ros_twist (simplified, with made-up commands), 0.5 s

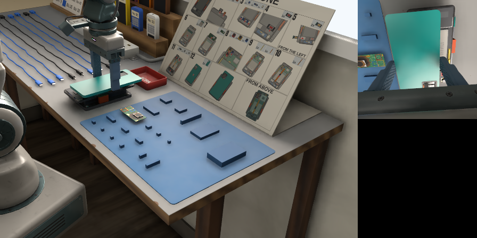R 380 -6 58, 0 -1 -100, 31 95 -1, 75. Camera -329 -668 509, 73 46 -50, 55 -84 3

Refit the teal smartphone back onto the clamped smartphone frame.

twist: {linear: {x: 0.004, y: 0.044, z: -0.009}, angular: {x: 0.00, y: 0.00, z: 0.00}}
gripper: {position: 0.065}
